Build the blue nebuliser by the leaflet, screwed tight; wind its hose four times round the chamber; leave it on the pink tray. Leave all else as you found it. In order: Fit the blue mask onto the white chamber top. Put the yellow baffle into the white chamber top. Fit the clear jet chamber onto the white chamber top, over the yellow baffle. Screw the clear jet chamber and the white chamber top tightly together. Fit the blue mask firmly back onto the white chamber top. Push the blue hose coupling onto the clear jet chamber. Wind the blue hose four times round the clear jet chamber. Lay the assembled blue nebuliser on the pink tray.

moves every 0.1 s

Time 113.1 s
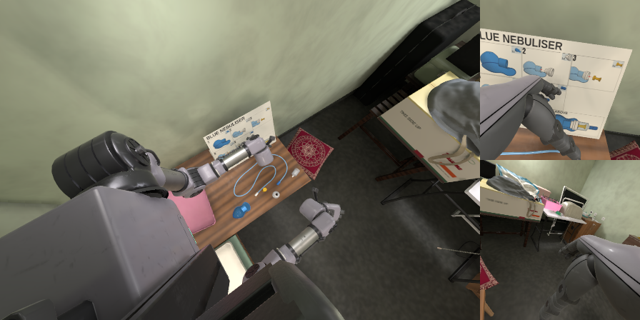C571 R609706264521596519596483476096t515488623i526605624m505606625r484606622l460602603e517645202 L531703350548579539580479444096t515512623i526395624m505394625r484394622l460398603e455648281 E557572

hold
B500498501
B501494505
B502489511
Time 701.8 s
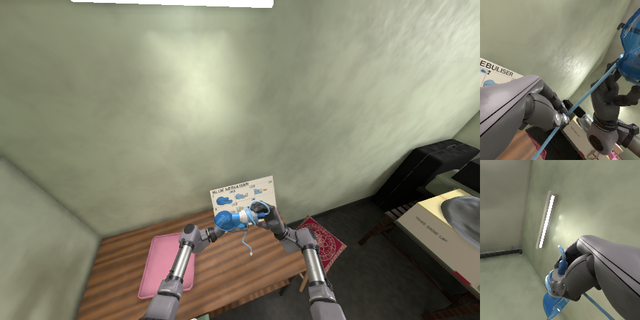C540 R515631325414456474504443582025t515527624i522565626m505569626r488543556l472540551e558641244 L507671335597505478477522405000t517463626i521446626m505451626r488457556l472460551e445647248 E506540

R504489507503505503500 L503490497501503497500
R501495503501502502500
L500500499
hold
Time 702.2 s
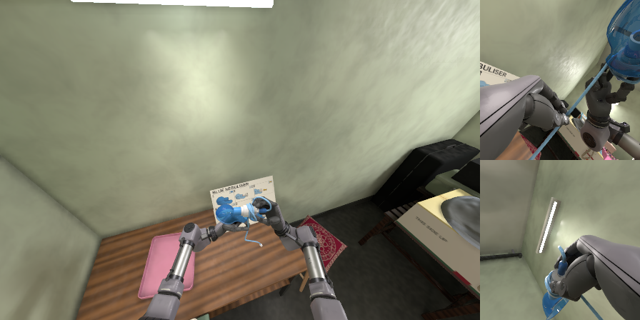C540 R516629327414455477509441581025t515527624i522565626m505569626r488543556l472540551e559640245 L508668334597503475475524406000t517463626i521446626m505451626r488457556l472460551e445647248 E506540

hold
hold
hold
hold
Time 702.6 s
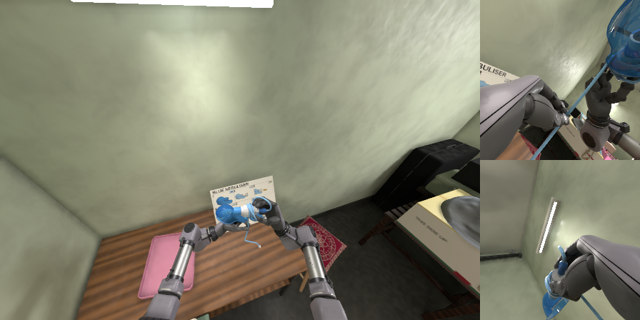C540 R516629328414455477509441581025t515527624i522565626m505569626r488543556l472540551e558640245 L508668334597503475475524406000t517463626i521446626m505451626r488457556l472460551e445647248 E506540

hold
hold
hold
hold
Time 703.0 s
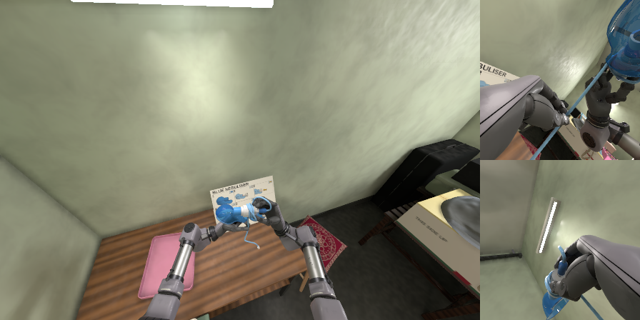C540 R516629327414455476509441581025t515527624i522565626m505569626r488543556l472540551e558640245 L508668334597503475475524406000t517463626i521446626m505451626r488457556l472460551e445647248 E506540

hold
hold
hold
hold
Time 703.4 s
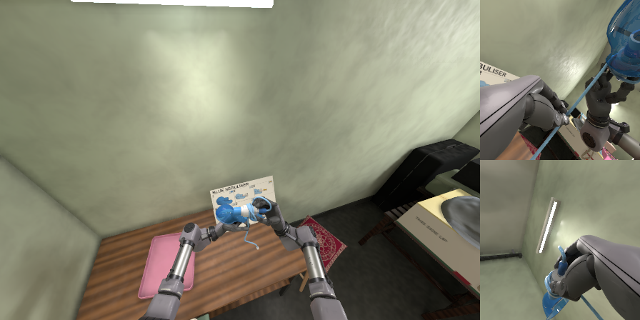C540 R516629327414455476509441581025t515527624i522565626m505569626r488543556l472540551e558640245 L508668334597503475475524406000t517463626i521446626m505451626r488457556l472460551e445647248 E506540

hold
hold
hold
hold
